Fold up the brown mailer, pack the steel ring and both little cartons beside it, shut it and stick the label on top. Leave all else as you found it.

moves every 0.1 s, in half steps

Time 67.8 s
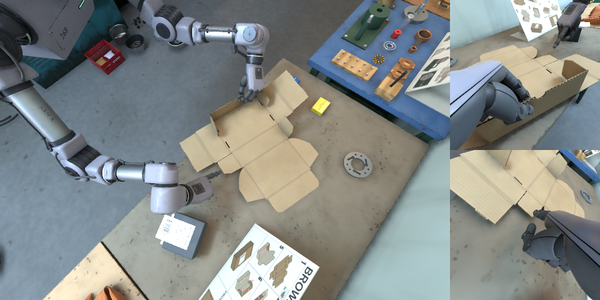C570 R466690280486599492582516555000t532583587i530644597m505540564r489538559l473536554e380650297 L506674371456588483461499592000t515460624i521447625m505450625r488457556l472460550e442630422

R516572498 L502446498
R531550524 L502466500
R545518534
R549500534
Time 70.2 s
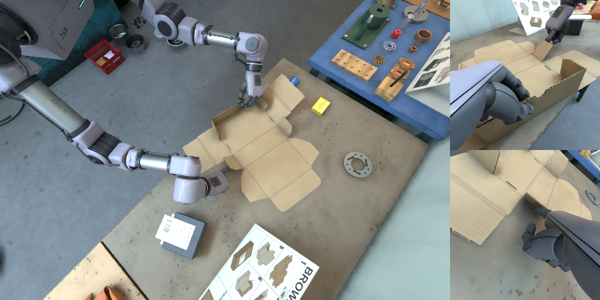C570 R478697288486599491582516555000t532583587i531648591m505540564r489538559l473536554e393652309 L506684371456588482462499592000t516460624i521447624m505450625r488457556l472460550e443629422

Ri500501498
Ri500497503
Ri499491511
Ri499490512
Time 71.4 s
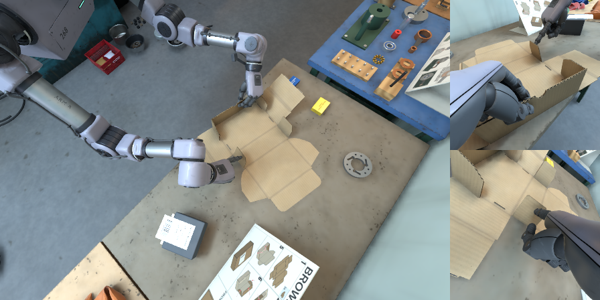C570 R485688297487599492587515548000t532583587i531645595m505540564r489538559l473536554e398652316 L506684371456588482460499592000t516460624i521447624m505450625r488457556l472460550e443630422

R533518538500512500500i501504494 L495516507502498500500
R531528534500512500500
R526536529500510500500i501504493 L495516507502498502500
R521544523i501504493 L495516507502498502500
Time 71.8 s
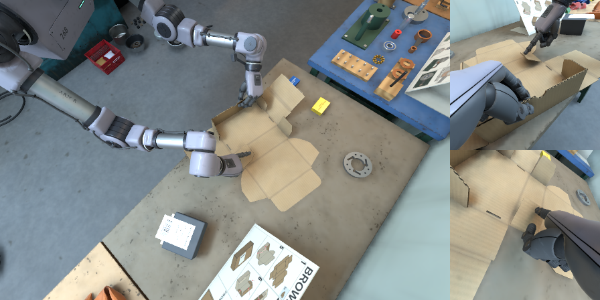C570 R491694304486599494590515541000t532583587i531648591m505540564r489538559l473536554e403652324 L506684371456588482459499591000t516460624i521447624m505450625r488457556l472460550e442630422

R516526516
R507470509i501504493
R489430495
R459436479500498500500i500501498
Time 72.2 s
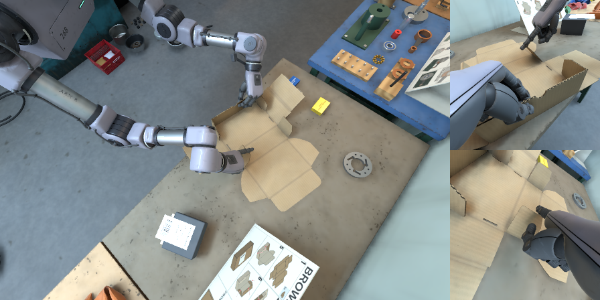C570 R492687304487599494590515541000t532583587i531650587m505540564r489538559l473536554e405651325 L506684371456588482459499591000t516460624i521447624m505450625r488457556l472460550e442631422

R435462468500494502500i500497504
R420474460500490502500i499496506
R413478455500490502500
R411480455500490502500
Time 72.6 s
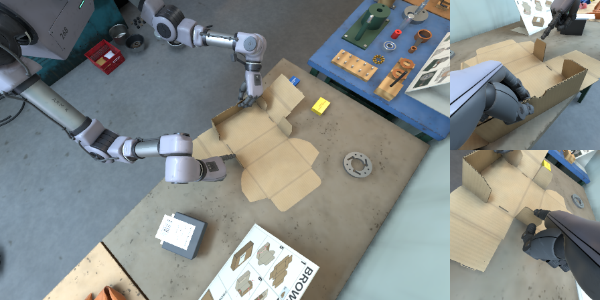C570 R475681295487599492587515546000t532583587i530645596m505540564r489538559l473536554e392654313 L506684371456588482459499591000t516460624i521447624m505450625r488457556l472460550e442631422

R411478455500490502500
R413478455502490502500i500501498
R412486463502492502500 L495508507
R407504486 L495492507
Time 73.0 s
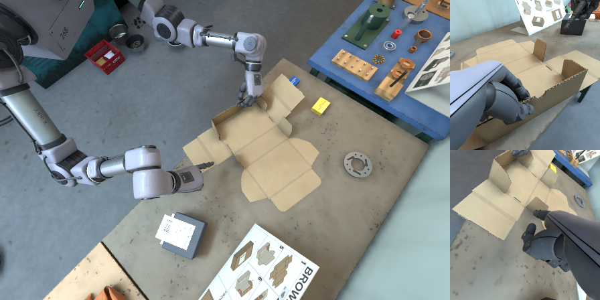C570 R457677287487599491584516552000t532583587i530643597m505540564r489538559l473536554e371649294 L506684372456588482459499591000t516460624i521447624m505450625r488457556l472460550e442631422

R407520511502498500500 L497474504
R408526518 L500460502
R411524514 L501456496
R411526514 L501456496
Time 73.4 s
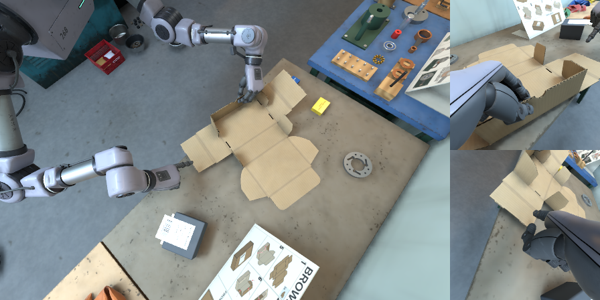C570 R437682290488599491584515552000t532583587i530643597m505540564r489538559l473536554e346636280 L505676372456588482459498591000t515460624i521447625m505450625r488457556l472460550e441632422

R424538518 L502458498
R456564520 L502458498
R493570523 L502464500
R522542531 L503478504
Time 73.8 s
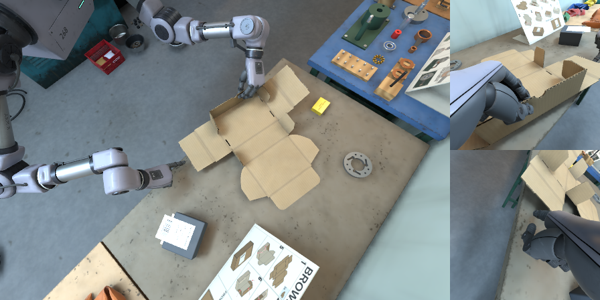C570 R430694295488599492584515552000t532583587i530643598m505540564r489538559l473536554e335636283 L506668372456588482459498591000t515460624i521447625m505450625r488457556l472460550e441631421

R540508529
R546498528 L501500496
R540496525 L502510498
R520496515 L498532502
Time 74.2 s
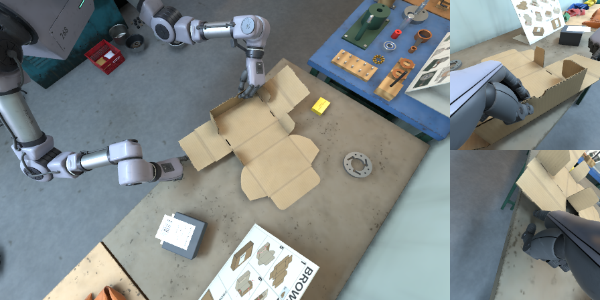C570 R439694301488599492584515552000t532583587i530643598m505540564r489538559l473536554e345652298 L506669372456588482459498591000t515460624i521447625m505450625r488457556l472460550e441631421

R504496503i501505494 L496550503
L494558501
R500496498i501505494 L496558503
R502496500i501504494 L499556504
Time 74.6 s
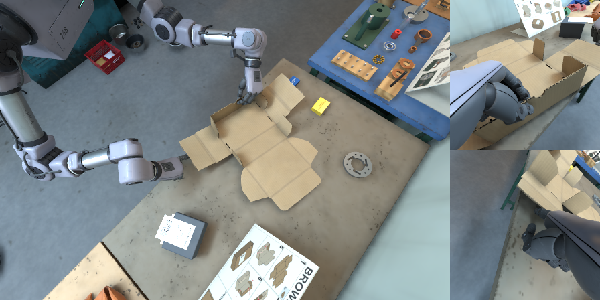C570 R439693300488599492584515552000t532583587i531647592m505540564r489538559l473536554e346652299 L505681372456588482459498591000t515460624i521447625m505449625r488457556l472460550e441632422

R506490503i501504493 L499548504t506463479m500519488
R520476513i500502497 L501526504
R533462524i500498502
R540460527i499493509 L498514502
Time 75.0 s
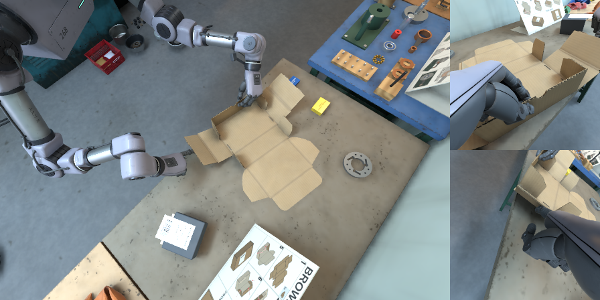C570 R443688304488599492584515552000t532583587i531647592m505540564r489538559l473536554e351655302 L505684372456588482459499591000t517460624i521448624m505450625r488457556l472460550e442631423

R540458527i499490512
R538458527i499489511
R540460527i499492508
R540464527i500499501
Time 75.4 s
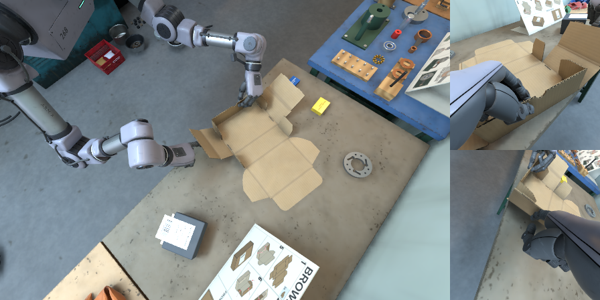C570 R452679309488599492584515552000t532583587i529634606m505540564r489538559l473536554e365660311 L506684372456588482459499591000t517460624i521447624m505450625r488457556l472460550e442631422

R540468529500500502500i501507494
R540470531i501512487
R545472532i501512487
R547478532i501511486
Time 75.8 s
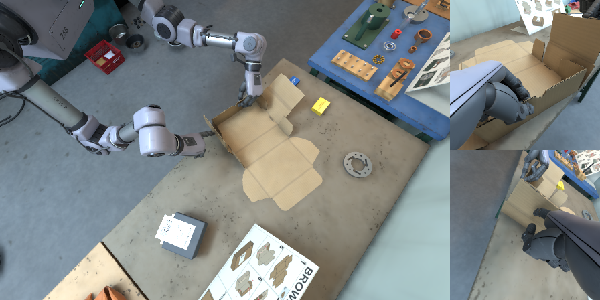C570 R462673316487599492584515552000t532583587i531645595m505540564r489538559l473536554e380661323 L506684372456588482459499591000t517460624i521447624m505450625r488457556l472460550e442631422

R540486529i501509487
R520494517i501504493
Ri500500499
Ri499495507
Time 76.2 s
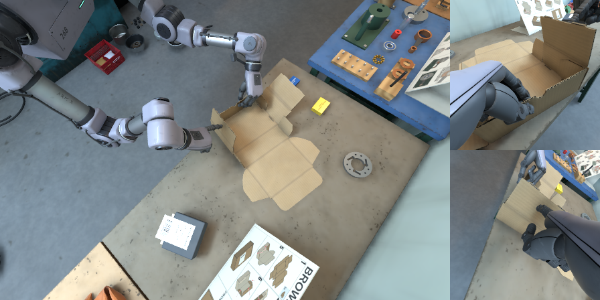C570 R466671319487599492584515552000t532583587i531650587m505540564r489538559l473536554e388660329 L506684372456588482459499591000t517460624i521447624m505450625r488457556l472460550e442631422

Ri499489514
Ri499490513
Ri499490511
R496502501i499493507
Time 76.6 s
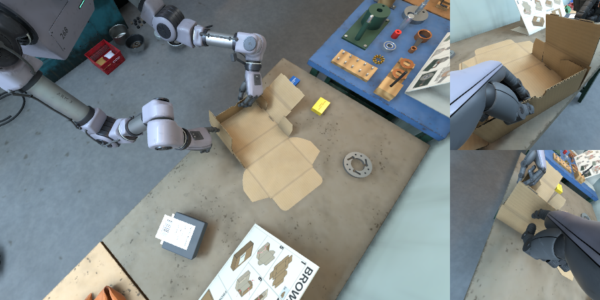C570 R466671319487599492584515552000t532583587i529637604m505540564r489538559l473536554e388660329 L506684372456588482459499591000t517460624i521447624m505450625r488457556l472460550e442631422

Ri500499501
R498502500i501508492
Ri501512487
Ri501511487
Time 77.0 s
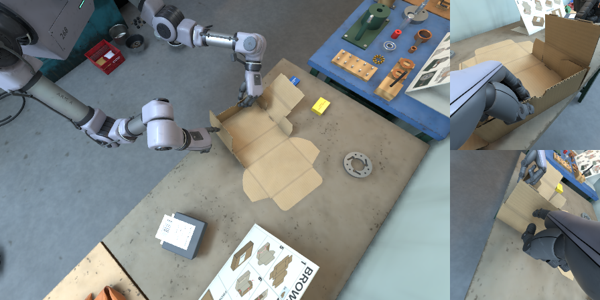C570 R466672318487599492584515552000t532583587i530643597m505540564r489538559l473536554e387660329 L506684372456588482459499591000t517460624i521447624m505450625r488457556l472460550e442631422

Ri501510487
Ri501507489
Ri500503496
Ri499496506
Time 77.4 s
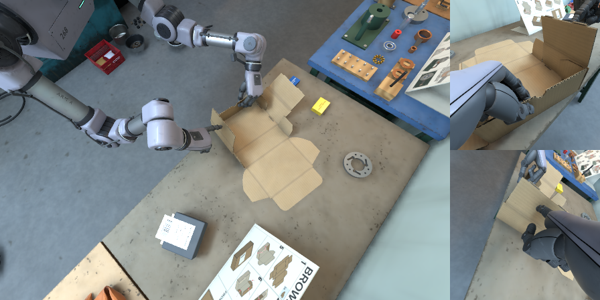C570 R466672318487599492584515552000t532583587i531650588m505540564r489538559l473536554e387660329 L506684372456588482459499591000t517460624i521447624m505450625r488457556l472460550e442631422

Ri499491512
R503500496500498500500i499489514 L495510505
R517500478500492500500i498488513 L496498503500498502500
R531500460500488500500i499492508 L499490494500494502500
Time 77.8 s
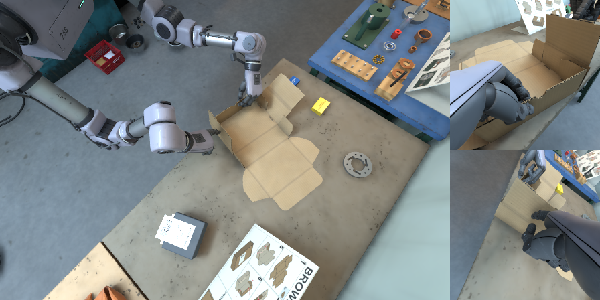C570 R468672315487599491582515556000t532583587i529636605m505540564r489538559l473536554e389659326 L505684372456588481458498591000t516460624i521447624m505450625r488457556l472460550e441631423

R538500453500488500500i500501498 L505490479500488500500
R540500450500486500500 L512494466500484500500
R538500455500486500500i501506493 L515498464500482500500
R540500454500486498500i501509490 L515498464502482500500
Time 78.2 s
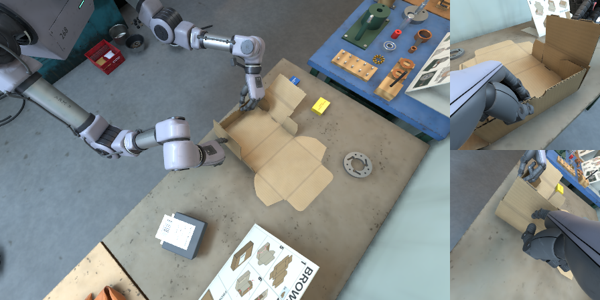C570 R477672305488599490575516564000t532583587i530638601m505540564r489538559l473536554e396653317 L508683365459588476448498585000t516460624i521447624m505450625r488457556l472460550e440631420

R541500456500486498500i501511487 L514500466502482500500
R535500461500488500500i501510487 L512500468500484500500
R521500479i501507490 L508500481
R507500495500498498500i500502498
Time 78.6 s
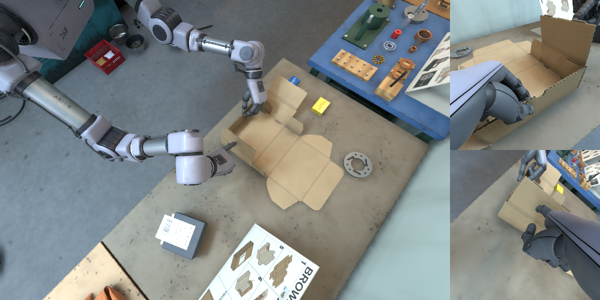C570 R483671298489599490571515569000t532583587i531649588m505540564r489538559l473536554e403647312 L510683360461588473440498580000t516460624i521447624m505450625r488457556l472460550e440628417

Ri499496506
Ri499494508
Ri499490512
Ri499491510
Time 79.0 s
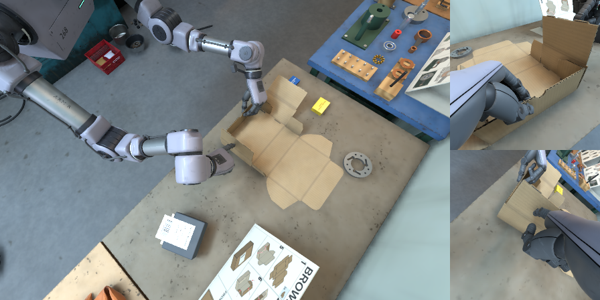C570 R483672299489599490571515569000t532583587i530641600m505540564r489538559l473536554e403647312 L510683360461588473440498580000t516460624i521447624m505450625r488457556l472460550e440629417

R502500500i499492508
Ri500499502
R502500500i501507493
Ri501512487
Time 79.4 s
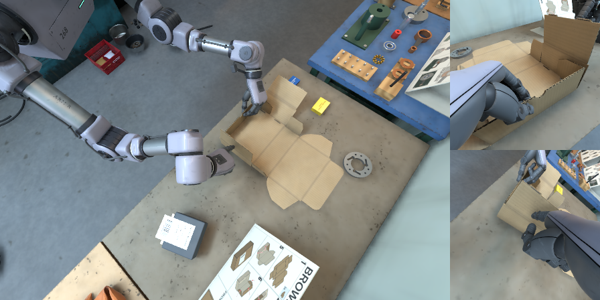C570 R483672298489599490571515569000t532583587i530640601m505540564r489538559l473536554e403647312 L510683360461588473440498580000t516460624i521447624m505450625r488457556l472460550e440629417

Ri501505494
Ri501505494 L500500500
Ri501504494
R500498498i501505494 Lt504468483i499516492m500515490
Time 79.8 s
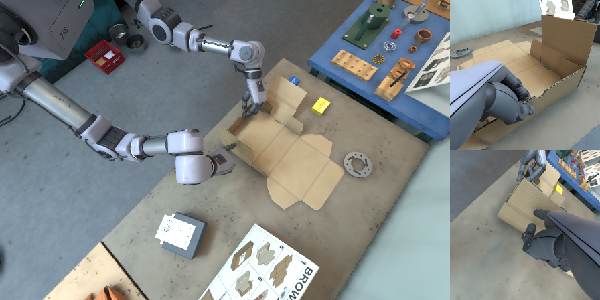C570 R483672298489599490571515569000t532583587i530645596m505540564r489538559l473536554e403647312 L510683360461588473440498580000t516460624i521447624m505450625r488457556l472460550e440629417

R492488485500498500500i501504494 L500500498500498500500t502486494i499507497m500507496
R481474466498494500500i501504494 L499500496500494498500t500501500i500499500m500500501
R476466455498492500500i500503494 L497500494500494498500m500499500
R476466453500492502500i500500499 L497498496500494498500i500499500
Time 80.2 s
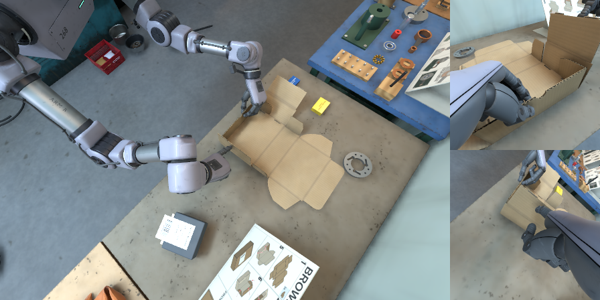C570 R479666291490599488568516572000t532583587i531648590m505540564r489538559l473536554e401645306 L510683359463588472438499578001t516463624i521446625m505449625r488457556l472460550e438630416

R479466464i499495506 L500478498t500499500i500499500m500499499
R483464476i499492511 L500452500t500501500i500498500m500498500
R485464482i499495507 L500438500t500505500i501494500m500492500r500501502l500501502
R486468484i500499502 L500440500t499510499i501490500m500487500r500501505l501502505
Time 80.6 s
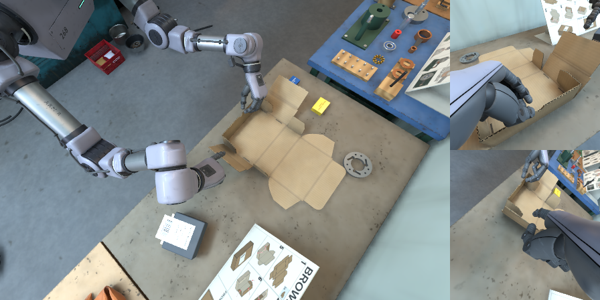C570 R476658286489599488567516573000t532583587i530642599m505540564r489538559l473536554e399641298 L510673359464589471437499577008t516465624i521442625m505443625r488458557l472460551e436632415

R490478489i500501498 L500458500t499511500i501488501m500486500r500503506l501502506
R496492497 L500484500t499509500i501490501m500490500r500502506l500502505
Ri500501499 Li500495500r500501505l500501504
Lt500502500
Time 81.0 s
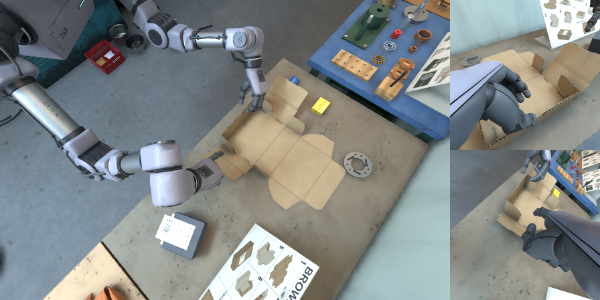C570 R474656285489599488567516573000t532583587i530643597m505540564r489538559l473536554e398640296 L510669359464589471437499577030t515476624i522431625m505431625r489460564l473463558e436631414

Ll500500502
Lr500500501
Rt500499501i500499501
Rt499490514i499492509m500498509r500499503
Rt495461534i498480518m500505534r501497520l501496510
Rt489429537i497471522m500531555r499519553l500502536
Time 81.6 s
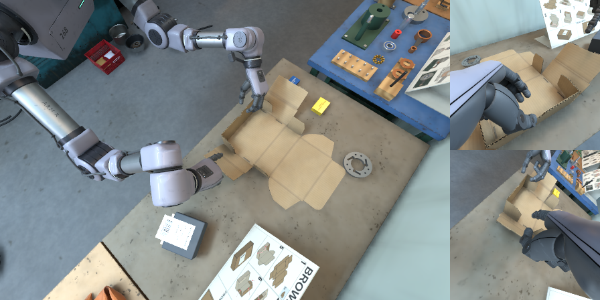C570 R475657285489599488567516573000t531572603i529635606m505538576r489535565l473535556e398640296 L510669359463589471437499577030t515476624i523431625m505431625r489460566l473463559e436631414

Rt486423522i497473517m500565549r496555559l494532553
Rt488440503i498483509m500560526r495570538l486568536
Rt493468495i499490504l488558514
Rm500513499r498521499
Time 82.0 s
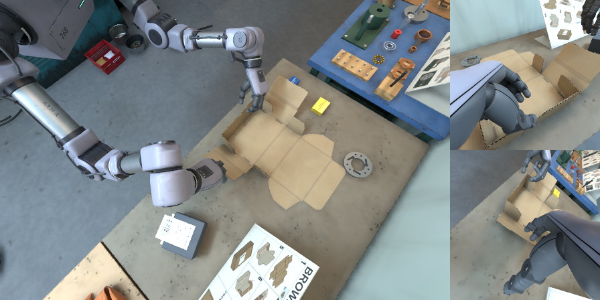C570 R475657285489599488567516573096t516493624i526608623m505602626r485599623l463591608e398640296 L510669359463589471437499577030t515476624i523431625m505431625r489460566l473463559e436631414

Rt499495499r499507499l498509497
Ri500500501m500502500l499505497
Rl499505498
hold
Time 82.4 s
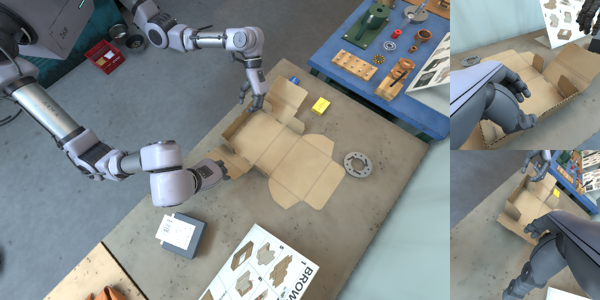C570 R475657285489599488567516573096t515487623i526606624m505607625r484606622l461599605e398640296 L510669359463589471437499577030t515476624i523431625m505431625r489460566l473463559e436631414

Rt500504501i500497501l500499500
R509506523502498498500t500509501i499492501m500496500r500496500l501495503 L508498513501506496500
R524516559506494497500t500509501i499492501m500492500r501493500l502493504 L517494536502514488500
R533522584508490497500t499507500i499494500m500490500r501490500 L525492553506520481500
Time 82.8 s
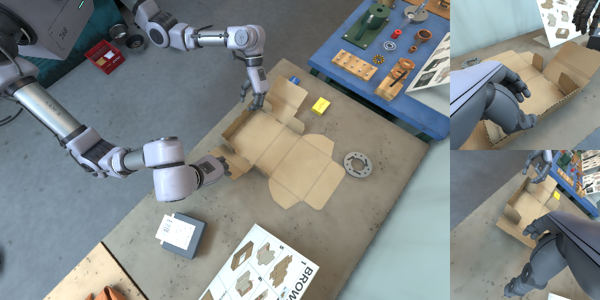C570 R477658291490599490566514574090t516495624i525598625m505603625r484602622l461597606e400642300 L512668362466590474441501581030t515476624i523431625m505431625r489460566l473463559e438631416

R534524590507488495500i500496500m500495500r500496500l500499500 L528492557505522479500
R534522586507488495500t500502500m500495500r500496500l500499500 L527492551505522479500
R534522588507486495500i500498500 L525492551505524477500
R534520588507484495500 L525492553505522479500
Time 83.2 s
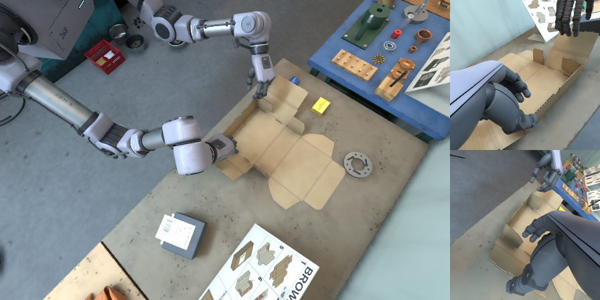C570 R484663310494600495559507581081t515499624i525595625m505595625r485596622l463591608e407646316 L518667374478596483456506590030t515476624i523431625m505431625r489460566l473463559e442630421

R534520590507482495500r500499500 L525490553505522479500
R534520588507482495500 L525492553507522479500
R532518589507480495500 L525494553507522479500
R532516591507478495500 L526494555505522479500
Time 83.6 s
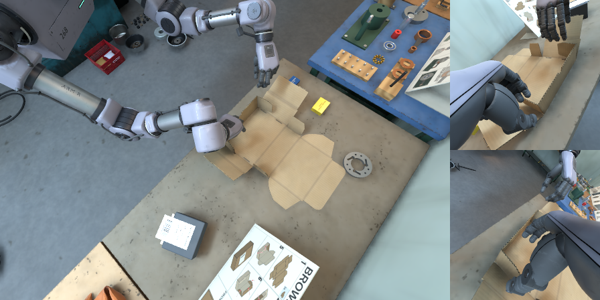C570 R491667328498600499549502587080t515499624i525594625m505594625r485595622l463590609e413647331 L523666385490599489471507595030t515476624i523431625m505431625r489460566l473463559e446628427

R530514591507476495500 L525492553505522479500
R529512593507472495500 L526492555505522479500
R526508591507470495500 L526492555505522479500
R524504586509470495500 L525494553505522479500
